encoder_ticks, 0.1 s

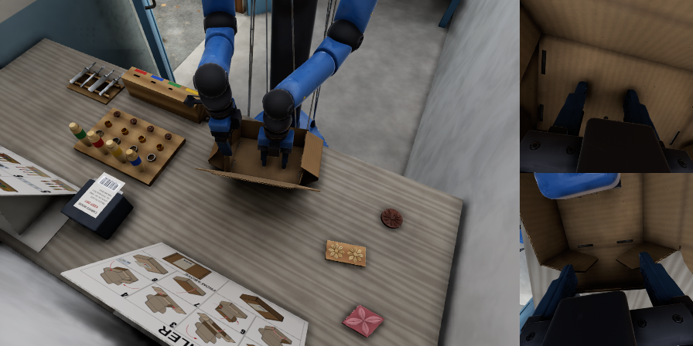R joints -11 8 101 6 -111 -77, 461 -122 90, -5 8 -100, 100 0 -5, 84. L joints -29 11 84 -3 -90 29, 473 10 16, 10 0 -99, 0 -100 0, 50. Torso joints 731. Base. Camera 960 52 770, -50 -9 -86, -16 99 -1
1926,2142,3198,2112,783,1170,84,1718,2174,3003,2015,1025,2379,50,731,0,0,2048

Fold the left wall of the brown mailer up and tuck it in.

1921,2117,3216,2111,803,1173,72,1718,2174,2990,2011,1039,2380,50,730,0,0,2048
